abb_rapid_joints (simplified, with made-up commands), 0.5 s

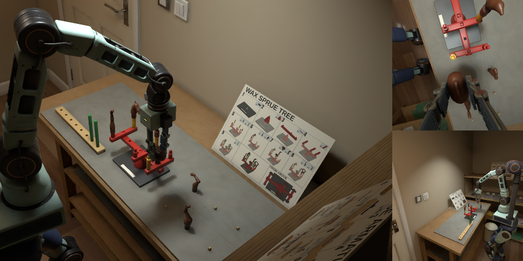R joints 9 10 3 116 -1 53 -105, 429 -52 233, 1 -1 -100, 99 16 0, 34. Torso joints 370. Base. Camera -68 -945 1164, 45 63 -63, 85 -53 8
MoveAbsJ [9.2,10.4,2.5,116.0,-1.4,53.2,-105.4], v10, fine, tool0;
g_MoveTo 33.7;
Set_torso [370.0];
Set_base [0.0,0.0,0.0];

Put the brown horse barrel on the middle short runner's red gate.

MoveAbsJ [-0.6,7.4,8.9,117.9,-1.8,54.6,-89.1], v300, fine, tool0;
g_MoveTo 0.0;
Set_base [0.0,0.3,0.0];
